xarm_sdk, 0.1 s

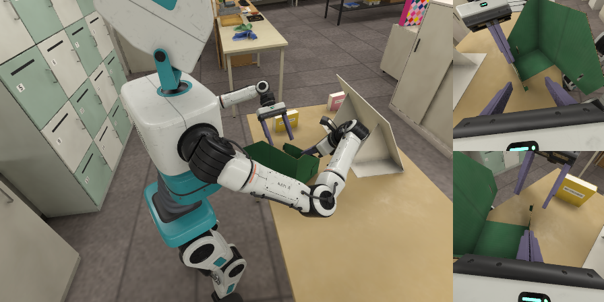R 517 -114 76, -11 64 -76, 98 18 2, 1. L 488 6 85, -16 -72 -67, -98 22 -1, 90. Base. Camera -99 -632 776, 33 69 -65, 85 -51 -11
right.set_servo_cartesian([517.1, -114.2, 75.8, 178.9, -40.1, 101.4])
right.set_gripper_position(5)
left.set_servo_cartesian([487.8, 5.8, 85.1, -179.6, -47.7, -102.9])
left.set_gripper_position(594)
base.move(0.0, 0.0, 0.0)

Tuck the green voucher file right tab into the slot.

right.set_servo_cartesian([517.0, -114.0, 75.8, 178.8, -40.1, 101.5])
right.set_gripper_position(0)
left.set_servo_cartesian([461.6, 33.6, 116.0, -180.2, -48.2, -99.0])
left.set_gripper_position(623)
